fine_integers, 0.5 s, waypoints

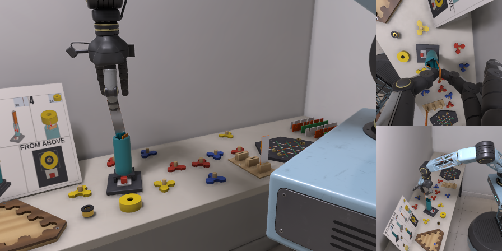R 748 17 236, 8 -6 -99, 78 -62 10, 0, tips 0 -12 175, 30 106 172, 0 9 177, -30 100 174. Camera 39 507 424, 64 -71 -30, -75 -66 -2
74850,1679,23599,27422,13314,734,0,0,-1203,17503,3034,10614,17151,0,906,17747,-3034,10009,17447

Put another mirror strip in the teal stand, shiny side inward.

73855,547,22370,27835,13422,2763,50,0,-613,17242,3034,10946,16938,0,-209,17269,-3034,10000,17454
